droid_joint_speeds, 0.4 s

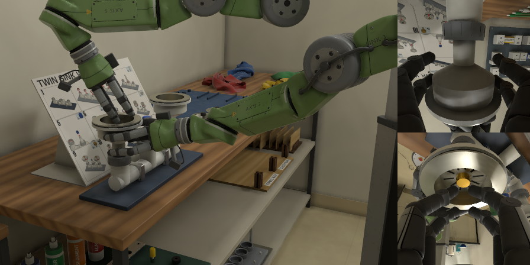R joints 16 28 56 3 110 153 -166, 498 -338 204, -47 4 -88, -9 -100 0, 13, tips 18 -15 146, 18 14 146, -18 15 146, -18 -14 147. L joints -60 12 39 12 54 32 -153, 504 -335 145, 80 -56 -21, 58 82 0, 82, tips 18 49 147, 18 -49 147, -18 -51 146, -18 51 146. Torso joints 821. Base. Camera 657 705 492, -30 -90 -31, -95 32 0

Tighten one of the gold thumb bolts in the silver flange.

[-0.01, 0.01, -0.01, -0.01, 0.00, -0.02, -0.02, 0.90, 0.000, 0.000, 0.000, 0.000, 0.000, 0.000, 0.000, 0.000, 0.000, 0.000, 0.000, 0.000, 0.00, 0.00, 0.00, 0.00, 0.00, 0.00, 0.00, 0.35, 0.000, 0.000, 0.000, 0.000, 0.000, 0.000, 0.000, 0.000, 0.000, 0.000, -0.003, 0.000, 0.000, 0.000, 0.000, 0.000]
